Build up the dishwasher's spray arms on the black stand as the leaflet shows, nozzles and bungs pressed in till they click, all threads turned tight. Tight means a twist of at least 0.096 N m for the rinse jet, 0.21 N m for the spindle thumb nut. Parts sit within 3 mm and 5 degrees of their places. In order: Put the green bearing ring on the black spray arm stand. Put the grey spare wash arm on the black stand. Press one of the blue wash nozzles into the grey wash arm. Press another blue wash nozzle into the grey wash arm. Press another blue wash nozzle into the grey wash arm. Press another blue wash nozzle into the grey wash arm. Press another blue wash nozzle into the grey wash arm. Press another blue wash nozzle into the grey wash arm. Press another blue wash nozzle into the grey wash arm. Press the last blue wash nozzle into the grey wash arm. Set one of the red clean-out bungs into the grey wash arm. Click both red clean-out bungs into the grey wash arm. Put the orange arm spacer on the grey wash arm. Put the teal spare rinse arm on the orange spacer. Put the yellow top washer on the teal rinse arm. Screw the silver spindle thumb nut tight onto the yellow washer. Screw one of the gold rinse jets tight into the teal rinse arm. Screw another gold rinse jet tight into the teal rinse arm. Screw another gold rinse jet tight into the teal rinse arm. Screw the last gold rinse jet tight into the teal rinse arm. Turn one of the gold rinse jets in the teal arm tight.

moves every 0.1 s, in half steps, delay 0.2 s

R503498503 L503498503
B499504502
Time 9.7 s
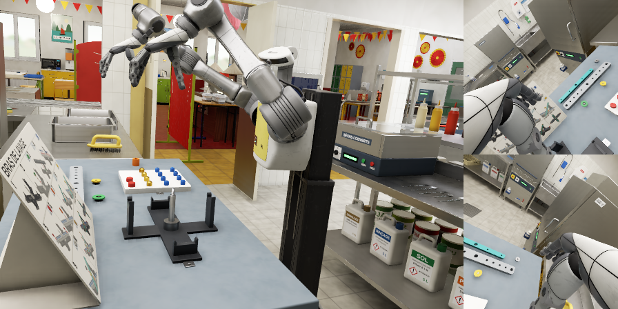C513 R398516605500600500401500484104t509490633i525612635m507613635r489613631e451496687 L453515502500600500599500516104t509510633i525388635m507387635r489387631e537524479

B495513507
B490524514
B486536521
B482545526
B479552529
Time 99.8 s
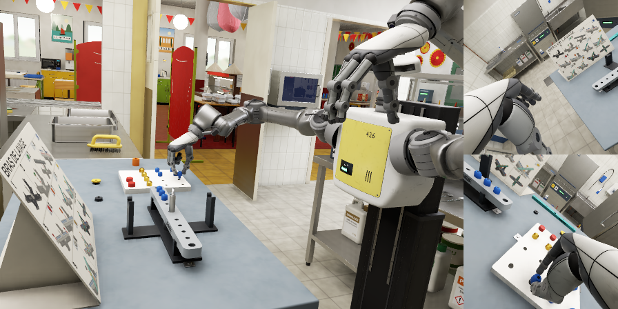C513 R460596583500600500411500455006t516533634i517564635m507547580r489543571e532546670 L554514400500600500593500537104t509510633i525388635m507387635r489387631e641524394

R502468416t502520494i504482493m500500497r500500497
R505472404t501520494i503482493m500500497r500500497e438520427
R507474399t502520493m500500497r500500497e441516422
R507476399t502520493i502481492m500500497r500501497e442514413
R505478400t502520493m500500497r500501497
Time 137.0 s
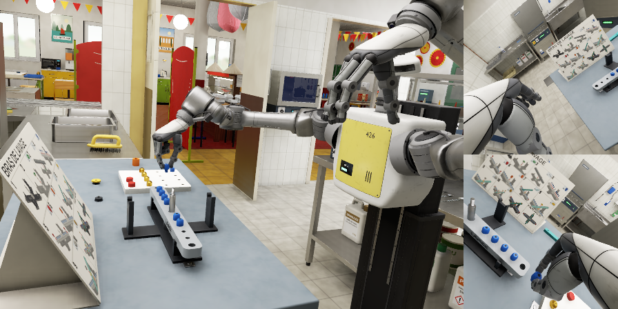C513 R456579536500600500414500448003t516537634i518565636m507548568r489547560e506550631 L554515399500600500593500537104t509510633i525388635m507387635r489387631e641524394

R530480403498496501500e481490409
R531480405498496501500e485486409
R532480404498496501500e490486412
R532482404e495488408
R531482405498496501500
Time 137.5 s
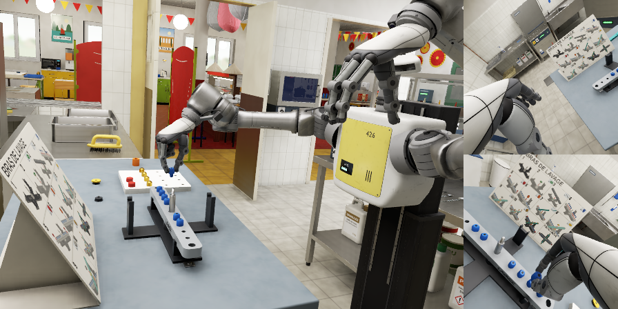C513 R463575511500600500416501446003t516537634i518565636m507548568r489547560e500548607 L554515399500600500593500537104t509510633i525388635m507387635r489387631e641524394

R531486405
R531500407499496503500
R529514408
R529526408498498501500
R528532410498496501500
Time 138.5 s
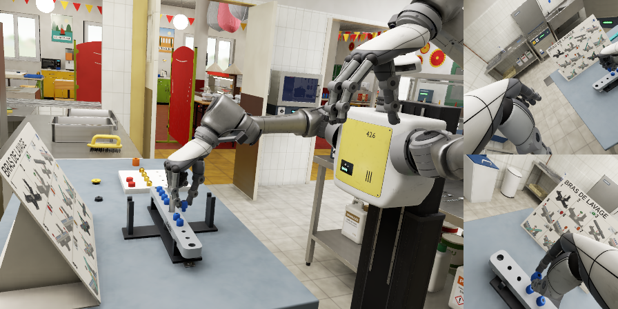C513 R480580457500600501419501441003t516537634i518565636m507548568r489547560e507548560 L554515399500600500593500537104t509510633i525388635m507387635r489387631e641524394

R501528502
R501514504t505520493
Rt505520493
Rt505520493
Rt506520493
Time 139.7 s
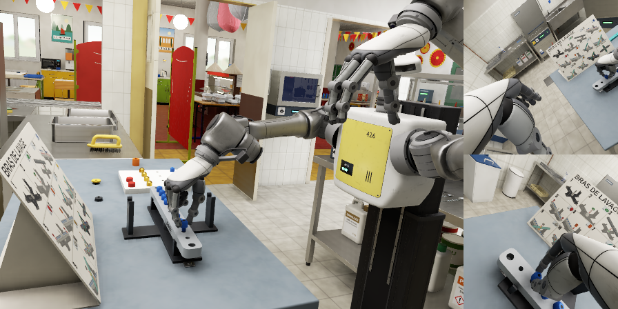C513 R480589454500600500420500440003t516537634i518565636m507548568r489547560e508553558 L554515399500600500593500537104t509510633i525388635m507387635r489387631e641524394

Rt506520493
Rt507520493
R501500504t507520493
R502504506t507520493
R501508504t507520493
R501506504t507520493
R501504504t507520493
Rt507520493
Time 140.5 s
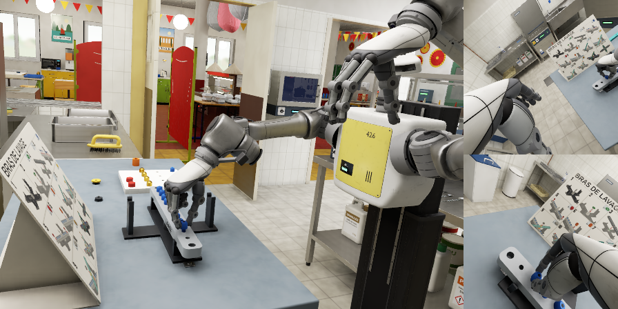C513 R480591454500600500420500440003t516537634i518565636m507548568r489547560e508554558 L554515399500600500593500537104t509510633i525388635m507387635r489387631e641524394

Rt507520493
Rt507520493
R503504501t508520493
R503510501t508520493
R501516504t508520493
R501518504t508520493
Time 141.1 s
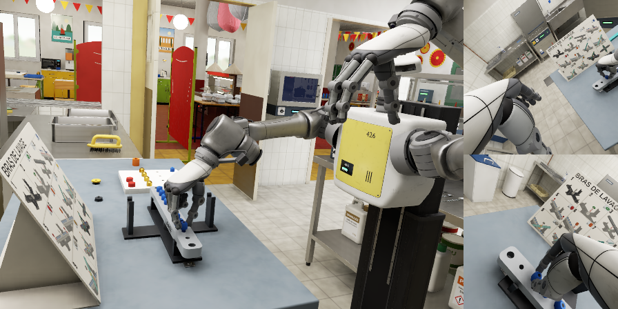C513 R480591454500600500420500440003t516537634i518565636m507548568r489547560e508554558 L554515399500600500593500537104t509510633i525388635m507387635r489387631e641524394

R501520504t508520493
R501522502t508520493
R499516503t508520493
R501504504t508520493
R501500504t508520493
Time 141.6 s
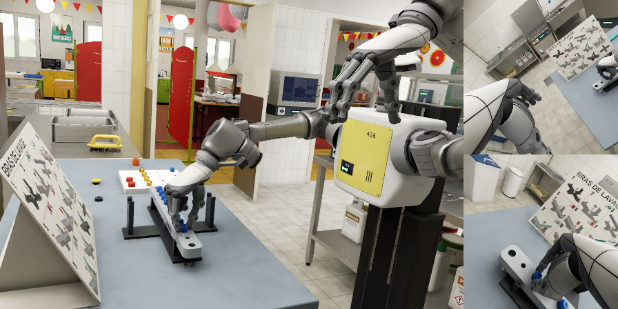C513 R480593454500600499420499440003t516537634i518565636m507548568r489547560e508555558 L555514399500600500593500537104t509510633i525388635m507387635r489387631e641524394

Rt508520493
Rt509520493
Rt509520493
Rt509520493
Rt508518494i502481493
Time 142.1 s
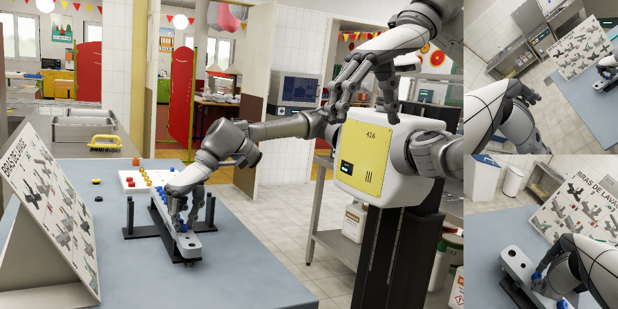C513 R480593454500600500420500440003t516537634i518565636m507548568r489547560e508555558 L554515399500600500593500537104t509510633i525388635m507387635r489387631e641524394

Rt504508498i500491497
R501502502500502500500t500499500i501500500
Ri501501500
Ri500501500
Rt500500499
R501500504t500499500i500502500
R500488504t499495500i499507500m500500502r500499502
R500470506t499492500i499509500m500499506r500498505
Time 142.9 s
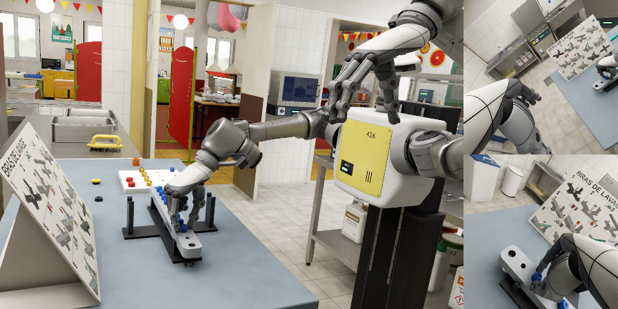C513 R480593454500600500419500441007t516534634i518566636m507548568r489547560e509555558 L554515399500600500593500537104t509510633i525388635m507387635r489387631e641524394

R499452515t499495500i498506500m500500506r500499506
R497442527i499501500m499500507r500499506
R491446550m499500506r500499505e482472539
R487456578500502500500m500499504r500498504e475476563
R484464594500504500500m500500502
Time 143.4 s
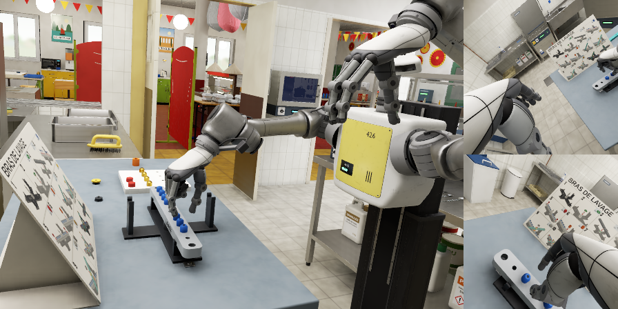C513 R480582458500600500419500441017t515528634i517575636m507548576r489545568e507551560 L555515399500600500593500537104t509510633i525388635m507387635r489387631e641524394

R480466601m500500502
R481472603501502497500r500500501
R482480605501504497500
R480492606
R481506608502504499500
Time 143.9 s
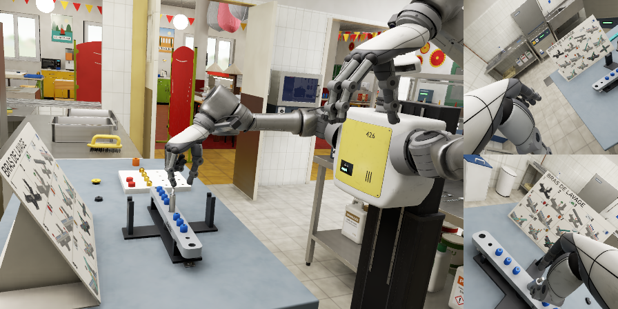C513 R474574483500600499418499443016t515528634i517574636m507547580r489543571e501547583 L554515399500600500593500537104t509510633i525388635m507387635r489387631e641524394

R481512608e503508593
R481512608501502497500e507502593
R481514608501504497500e513506591
R481516608e518504594
R480512606502504499500e523504590
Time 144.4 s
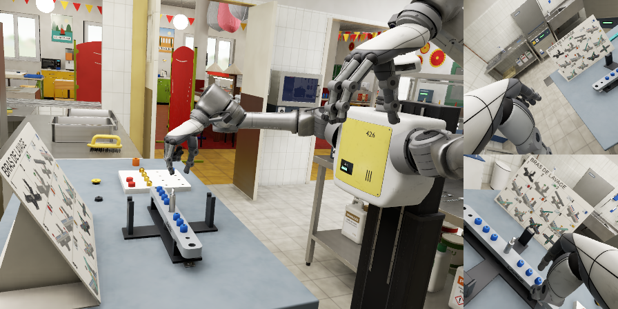C513 R469576512500600499416499446016t515528634i517574636m507547580r489543572e501549610 L554515399500600500593500537104t509510633i525388635m507387635r489387631e641524394

R480512606e528504586
R482512605500502500500e532494586
R482514605500504500500
R480512606
R482512605501502497500
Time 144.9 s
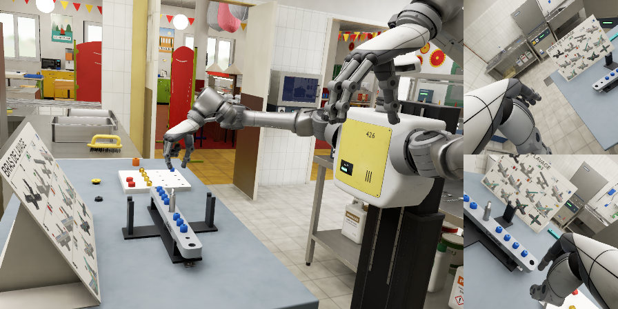C513 R464579538499600500415499448016t515528634i517574636m507547580r489543572e508550636 L554515399500600500593500537104t509510633i525388635m507387635r489387631e641524394

R482512605501504497500
R482512605500504500500
R482512605500504500500
R482514605
R479512604500504500500
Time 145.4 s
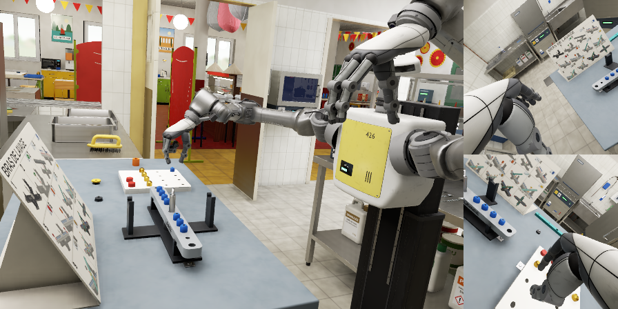C513 R458583570500600500413500451016t515528634i517574636m507547580r489543572e521546658 L554514399500600500593500537104t509510633i525388635m507387635r489387631e641525394

R481512603e549468544
R483514603500504500500e546466538
R484514600e541468529
R487522584
R490530559501502502500
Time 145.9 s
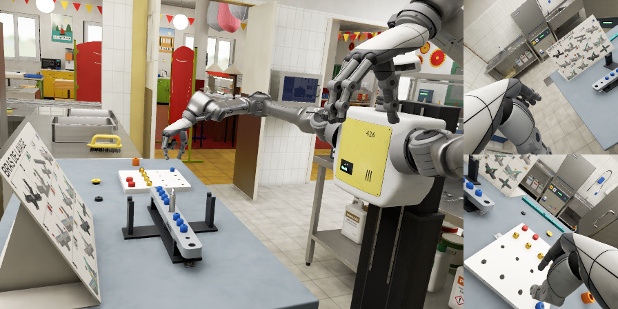C513 R453587595500600499412500453016t515528634i517574636m507547580r489543572e536538673 L554514399500600500593500537104t509510633i525388635m507387635r489387631e641524394

R494540534
R497552516
R502548506
R503534501
R503516501
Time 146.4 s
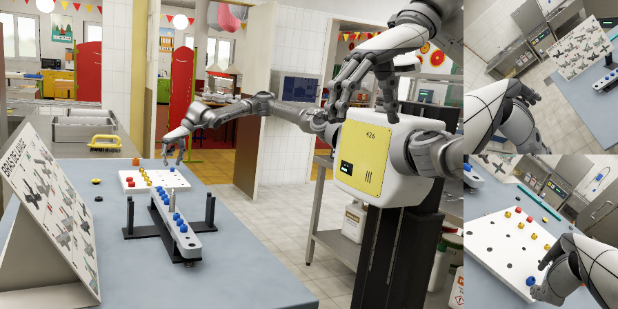C513 R450598610500600500411500454016t515528634i517574636m507547580r489543572e542537677 L554514399500600500593500537104t509510633i525388635m507387635r489387631e641525394

R502504499500500500500
hold
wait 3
R504498499
hold
R504498499
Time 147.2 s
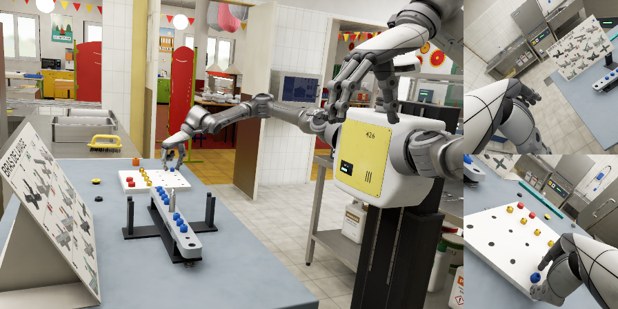C513 R450602610500600500411500454016t515528634i517574636m507547580r489543572e541539677 L554514400500600500593500537104t509510633i525388635m507387635r489387631e641525394

hold
hold
Ri500498500
R503498501500502500500t501503500i500495500
Rt501504500i500494499
Rt501504500i500494499
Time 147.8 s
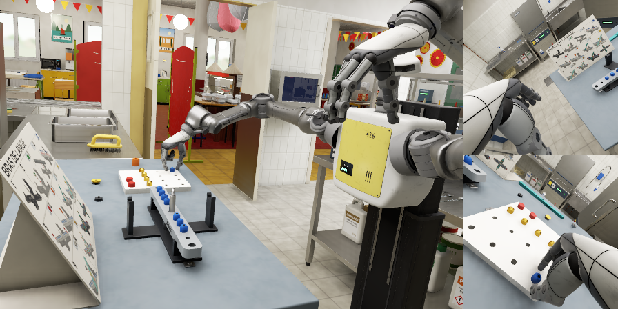C513 R450602609500600500411500454016t515528634i517574636m507547580r489543572e542539677 L554514399500600500593500537104t509510633i525388635m507387635r489387631e641525394

Rt500503500i500495500
Rt500503500
Rt500503500i500496500
R502496499t500504500
R502484499t500506499i501493498m500500499r500500499
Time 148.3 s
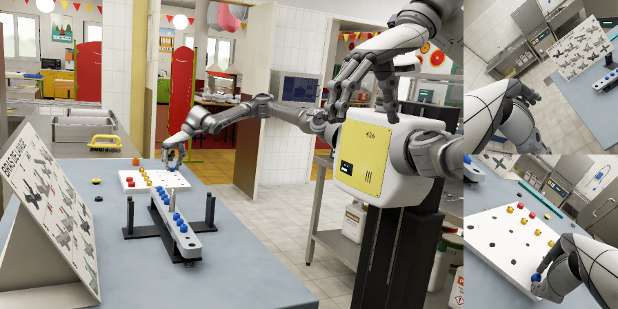C513 R450602609500600500411500455007t516533634i517566636m507547580r489543572e542539677 L554514399500600500593500537104t509510633i525388635m507387635r489387631e641525394

R502468499t501514496i502485495m500500496r500500497
R504454492t502520492i504479491
R507446478t502520493m500500497r500500497
R510454453500498500500t502521493i504479492m500500497r500500497
R516468428t502522493m500500497r500500497
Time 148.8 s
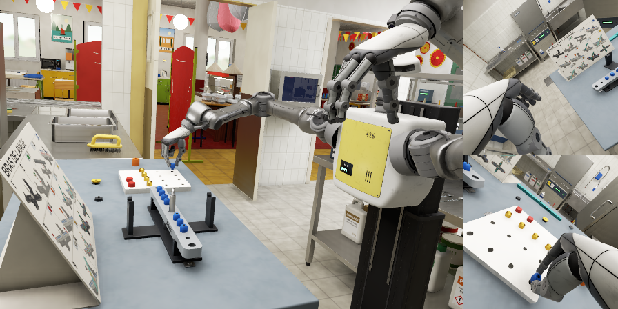C513 R450596609500600500411500455004t516535634i517563635m507547577r489543569e542537677 L554514400500600500593500537104t509510633i525388635m507387635r489387631e641525394

R519478409500496500500t502522493m500500497r500500497
R523480397t502521493m500500497r500501497
R524480395500496500500t502520493m500500497r500501497
R524482395500496500500t502520493m500500497r500501497
R524484395500496500500t502521493m500500497e439526435
